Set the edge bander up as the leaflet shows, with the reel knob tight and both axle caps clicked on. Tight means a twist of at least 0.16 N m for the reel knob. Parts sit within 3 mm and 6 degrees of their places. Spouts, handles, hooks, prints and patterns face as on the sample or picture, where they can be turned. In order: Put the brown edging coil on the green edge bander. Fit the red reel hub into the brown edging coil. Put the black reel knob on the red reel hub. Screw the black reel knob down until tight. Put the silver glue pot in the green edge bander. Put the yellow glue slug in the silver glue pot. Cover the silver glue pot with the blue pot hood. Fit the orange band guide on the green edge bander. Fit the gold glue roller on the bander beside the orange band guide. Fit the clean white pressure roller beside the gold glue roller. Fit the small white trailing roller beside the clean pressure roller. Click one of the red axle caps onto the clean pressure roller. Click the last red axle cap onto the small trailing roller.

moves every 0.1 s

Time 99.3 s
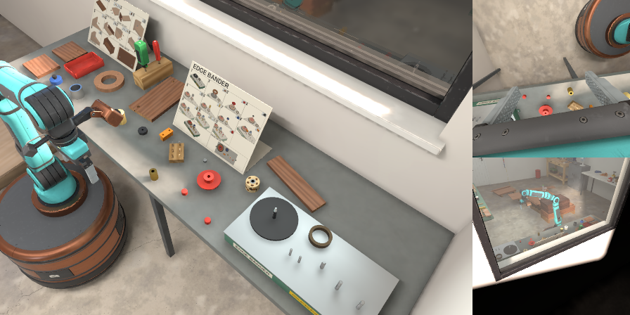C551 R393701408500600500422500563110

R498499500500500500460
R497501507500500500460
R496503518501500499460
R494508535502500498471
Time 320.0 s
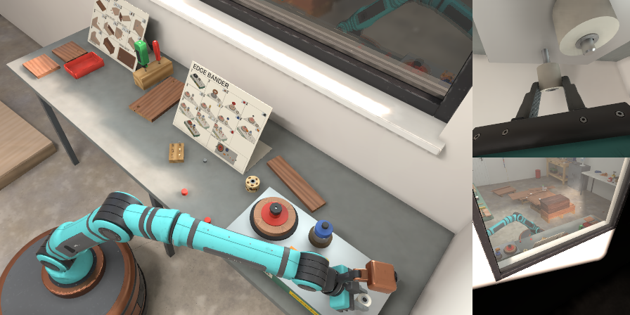C551 R595761337577563488516500599037

R498506500
R498505500
R498505500
R498506500
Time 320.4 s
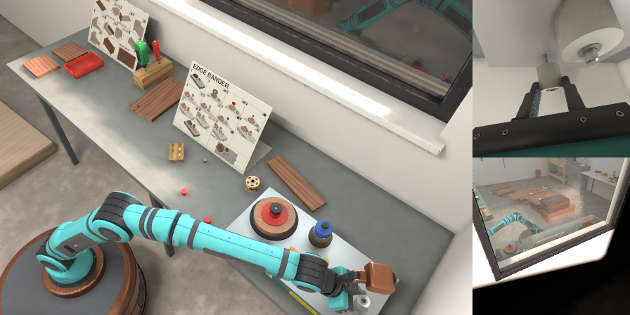C551 R595764337577563488516500599037

R498506500
R498507500
R498506500
R498506500
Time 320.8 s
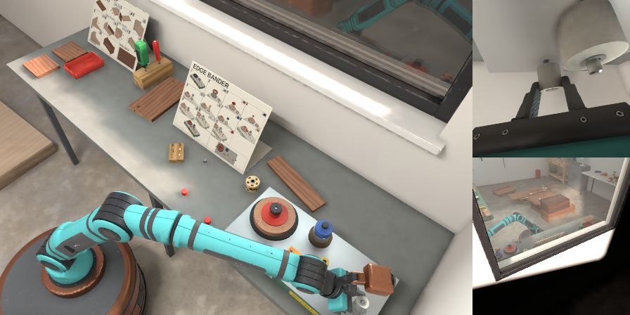C551 R595766337577563488516500599037

R498506500
R498506500
R498506500
R498506500
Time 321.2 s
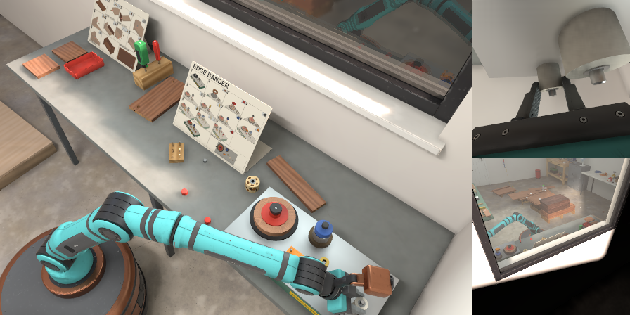C551 R595769337577563488516500599037

R498505500
hold
R498498500
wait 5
R498498500500500500514
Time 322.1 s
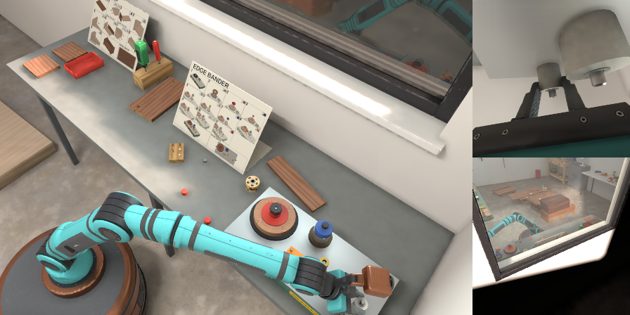C551 R595769337577563488516500599037

hold
hold
hold
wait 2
R494488500
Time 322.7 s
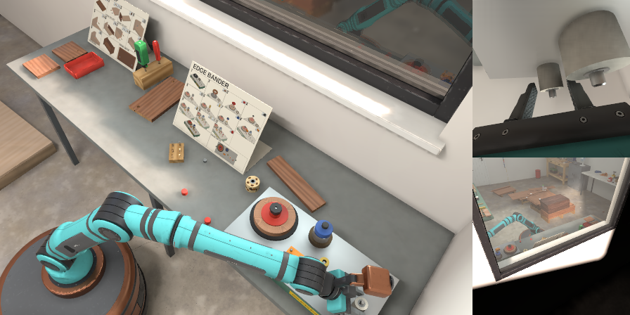C551 R594769337577563488516500599051

R489476502
R477463508
R466458515500500501500
R454462525500499503500
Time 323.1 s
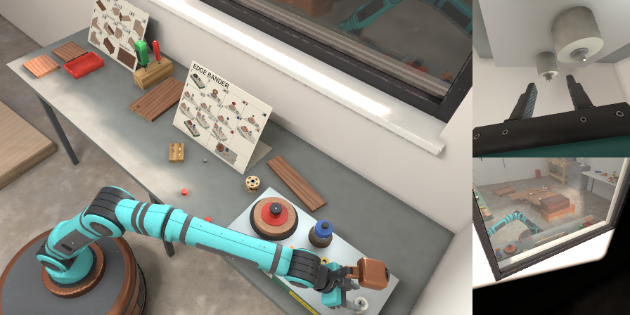C551 R588759340576563488516500599051

R446470532500499504500
R441480538501499505500
R438486541501499505497
R437491542501499506500
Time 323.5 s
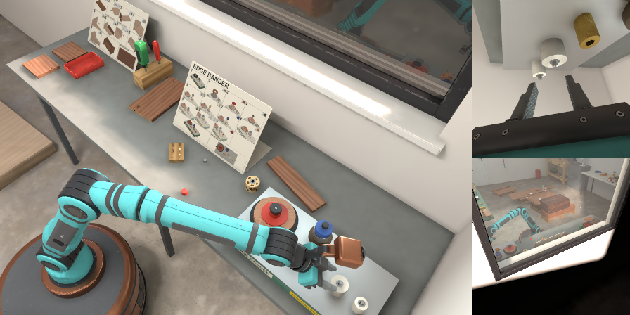C551 R573753350574567489515500599048

R436495542501498507500
R436498542501498507500
R436501542501498507500
R436503541501499507500
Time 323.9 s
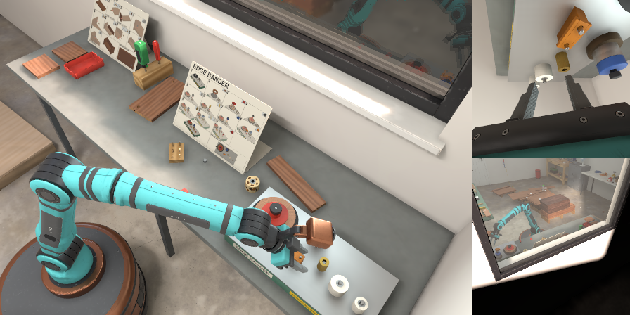C551 R551753365569572491513500599048

R436504542501499506500
R436506541501499506500
R436507541501498505500
R437510541501498505500
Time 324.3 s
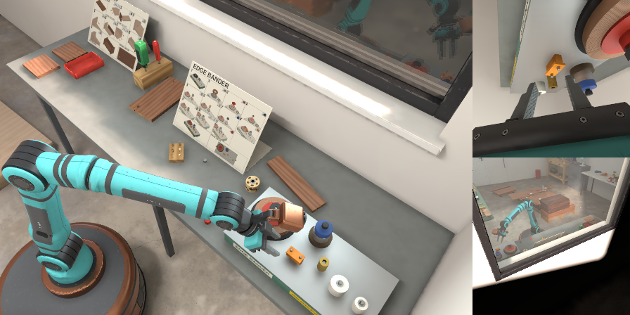C551 R532755378565576492512500599048

R437512541500497504500
R438513540
R438514540500497502500
R438516540501497502500
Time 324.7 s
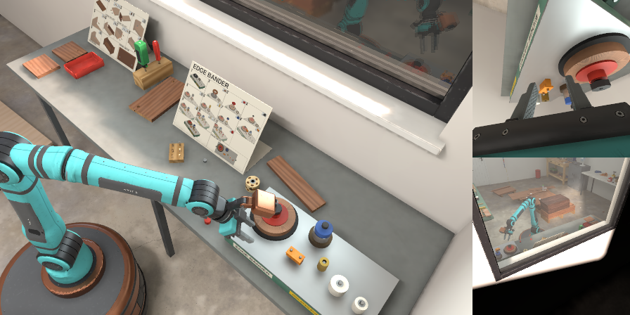C551 R513759391563577494509501600048

R438518540501496502500
R439521540501496501500
R440522539500496501500
R442524538500496501500
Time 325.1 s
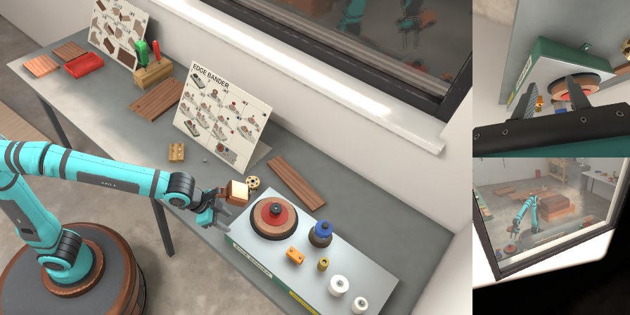C551 R495766404562578497505500600048

R444525537500495501500
R450525533501495501500
R457524529501495501500
R467521522
